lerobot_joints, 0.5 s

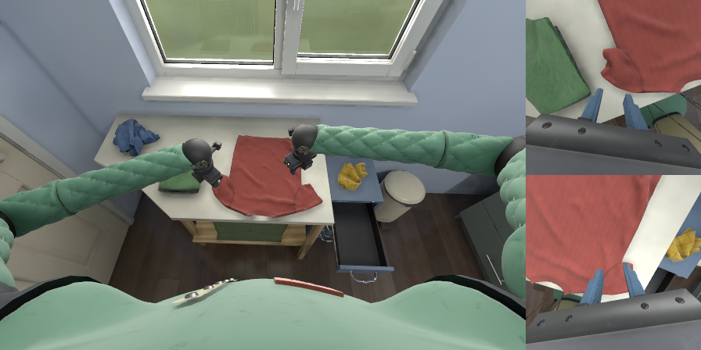R joints 58 45 -90 117 51 -79 42, 616 -133 910, 14 -1 -99, 55 -83 9, 35. L joints 35 50 -66 122 43 -86 24, 569 193 901, 14 0 -99, -66 -74 -10, 37. Torso joints 889. Base. Head 0 57. Camera 133 0 1633, 53 0 -85, 0 -100 0
{"right_j1.pos": 58.3, "right_j2.pos": 44.5, "right_j3.pos": -90.4, "right_j4.pos": 116.8, "right_j5.pos": 50.7, "right_j6.pos": -79.1, "right_j7.pos": 42.4, "right_grip.pos": 32, "left_j1.pos": 34.6, "left_j2.pos": 49.8, "left_j3.pos": -66.2, "left_j4.pos": 122.5, "left_j5.pos": 42.8, "left_j6.pos": -86.0, "left_j7.pos": 23.7, "left_grip.pos": 34, "t1.pos": 888.6, "forward.pos": 0.0, "left.pos": 0.0, "turn_left.pos": 0.0, "pan.pos": -0.1, "tilt.pos": 57.3}

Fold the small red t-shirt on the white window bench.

{"right_j1.pos": 59.2, "right_j2.pos": 33.7, "right_j3.pos": -86.1, "right_j4.pos": 104.0, "right_j5.pos": 55.1, "right_j6.pos": -81.7, "right_j7.pos": 48.4, "right_grip.pos": 32, "left_j1.pos": 33.9, "left_j2.pos": 48.8, "left_j3.pos": -64.7, "left_j4.pos": 119.6, "left_j5.pos": 44.4, "left_j6.pos": -86.0, "left_j7.pos": 27.1, "left_grip.pos": 37, "t1.pos": 888.9, "forward.pos": 0.0, "left.pos": 0.0, "turn_left.pos": 0.0, "pan.pos": 0.0, "tilt.pos": 57.3}
